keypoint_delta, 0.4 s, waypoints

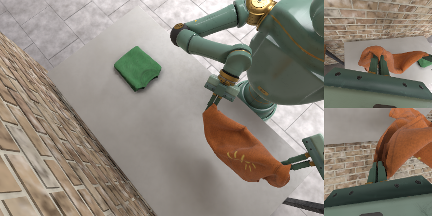R 126 785 233, -42 63 -65, 84 0 -54, 3. L 319 684 28, -75 61 -25, -32 0 95, 5. Base. Camera 1979, -6 95 30, 100 6 0

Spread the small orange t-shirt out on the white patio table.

R512426501497512515504512509 L514531473520522505516522513 B500500500
